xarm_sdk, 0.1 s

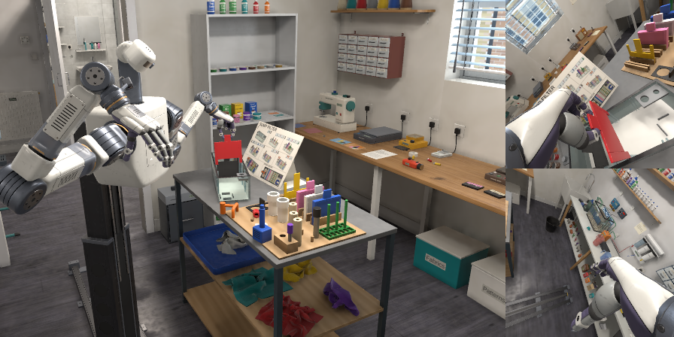R 320 -420 526, 0 0 -100, 100 0 0, 96, tips 15 -12 123, 21 106 124, 4 106 125, -13 107 122, -28 104 102. L 150 725 274, 4 2 -100, -91 -42 -4, 16, tips 15 -25 124, 16 -67 125, 7 -45 62, -10 -42 56, -22 -42 51. Base. Camera 852 -1395 869, -25 91 -33, 97 26 -1
right.set_servo_cartesian([320.2, -420.2, 525.7, -179.9, 0.0, 90.0])
right.set_gripper_position(850)
right.move_thumb(15.0, -12.1, 123.1)
right.move_index(21.1, 105.7, 124.2)
right.move_middle(4.0, 106.3, 125.3)
right.move_ring(-12.5, 106.7, 121.6)
right.move_little(-28.1, 104.4, 102.2)
left.set_servo_cartesian([149.5, 724.7, 274.2, -177.5, 0.3, -65.3])
left.set_gripper_position(139)
left.move_thumb(15.4, -25.4, 124.1)
left.move_index(15.5, -67.4, 125.1)
left.move_middle(6.6, -44.8, 62.3)
left.move_ring(-10.4, -42.1, 56.4)
left.move_little(-21.9, -41.6, 51.0)
base.move(0.0, 0.0, 0.0)

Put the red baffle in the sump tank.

right.set_servo_cartesian([320.1, -420.3, 525.7, -180.0, 0.0, 90.0])
left.set_servo_cartesian([151.4, 725.5, 270.2, -178.2, 0.1, -65.3])
left.set_gripper_position(6)
left.move_thumb(17.4, -35.4, 122.1)
left.move_index(16.9, -55.9, 122.1)
left.move_middle(6.6, -44.9, 62.3)
left.move_ring(-10.6, -42.3, 56.2)
left.move_little(-21.5, -41.6, 50.9)
base.move(0.0, -0.1, 0.0)
